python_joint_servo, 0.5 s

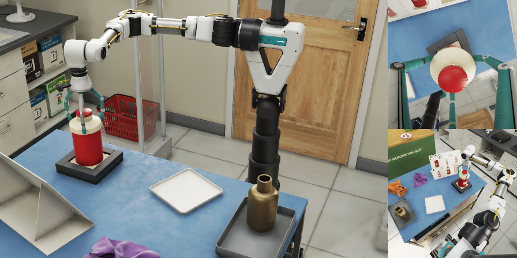R joints 106 81 -104 93 92 -91 164, 479 -610 202, 0 0 -100, -88 -47 0, 115, tips 0 -62 199, 55 33 199, -56 32 199. Torso joints 461. Base. Camera 1888 360 1140, -81 -30 -50, -35 94 0
arm.servo_j([1.856, 1.422, -1.822, 1.631, 1.608, -1.592, 2.860])
arm.gripper.move(0.115)
arm.move_thumb(0.000, -0.062, 0.199)
arm.move_index(0.055, 0.033, 0.199)
arm.move_middle(-0.056, 0.032, 0.199)
torso.move(0.461)
base.move(0.000, 0.000, 0.000)

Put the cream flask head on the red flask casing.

arm.servo_j([1.836, 1.427, -1.801, 1.639, 1.599, -1.594, 2.445])
arm.gripper.move(0.127)
arm.move_thumb(0.000, -0.069, 0.199)
arm.move_index(0.060, 0.035, 0.199)
arm.move_middle(-0.060, 0.036, 0.199)
